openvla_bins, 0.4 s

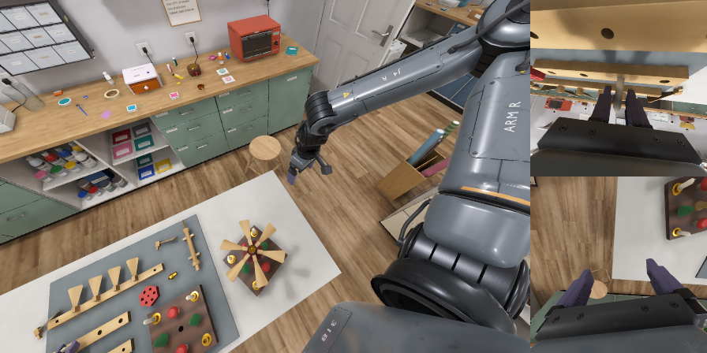R 132 -15 665, 0 51 86, -72 60 -35, 94. L -658 576 590, -18 -31 93, -97 20 -12, 27. Base. Camera 863, 0 -51 -86

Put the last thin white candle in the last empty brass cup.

128 128 128 128 128 128 255 128 127 129 128 128 128 0 128 128 128
